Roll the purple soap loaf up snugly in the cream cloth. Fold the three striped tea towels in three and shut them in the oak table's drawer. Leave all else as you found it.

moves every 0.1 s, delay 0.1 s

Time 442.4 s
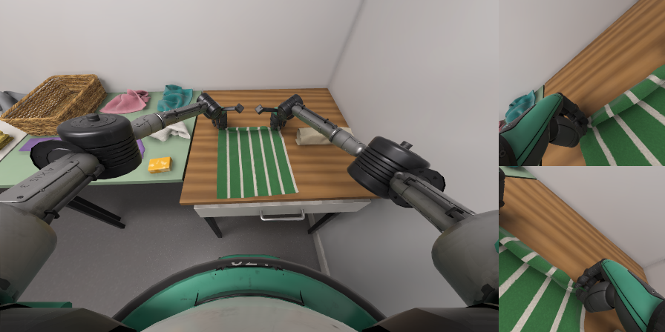C555 R530633396499600501495499600000t516546622i523556626m503555624r487551622l472553609e567566296 L469634396500600501501501400000t513456622i520444626m503446625r488451622l472450609e438556298 E500552

hold
hold
Rt502519491m501494498 L500501501
Rt501507496i497493497m501502500r499507501l499507501 L500501501499500500500t504491496i500507497m501499499r499492501l498492501
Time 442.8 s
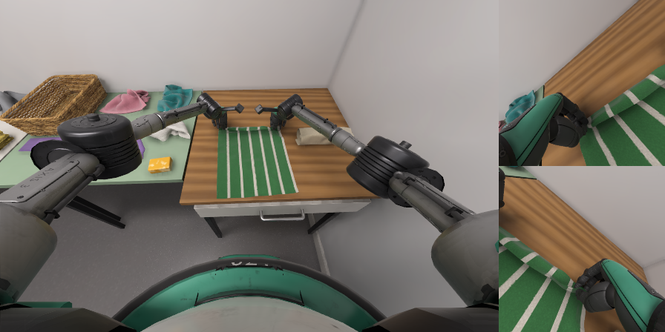C555 R530633396499600501495499600000t516546622i523556626m503555624r487551622l472553609e566566296 L469634396500600501501501400000t513456622i520444626m503446625r488451622l472450609e438556298 E500552

R501502501t499485502i498510500m500515501r499518501l498518502 L500501502t502513502i501489500m501486500r499483501l498481502
R500502502499500499500t499469503i498522500m500521501r500527500l500525501 Lt502529503i501482500m501481500r499472501l499472501
R500501503t500466503i499523500m500519501 L500501502t502533503i501475500m500476501r501479500
Rt500477501i499522499m500519500r501511499 Lt500523501i500477499m500479500r501489499l501489499
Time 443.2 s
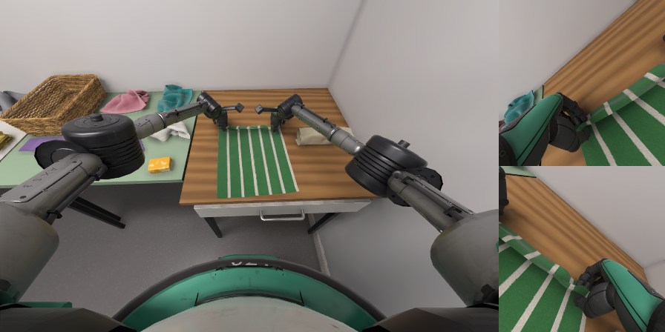C555 R530634396500600500495500600027t515528624i521569626m504570625r487571623l471573611e566566296 L469634396500600500501500400024t515472624i521434625m504432625r487430623l470428611e439556298 E500552

R500501502t500491500i499509500m501515500r501506499l501507498 L499501501t500509499i500482498m500484499r501492499l502493498
Ri500501500m501512499r500503499 L500501501t500502500i500492499m500489499r500495499
R499500502 L500500502i500502501m500495500
Rt500501500m500503500 Li500506501m500503501
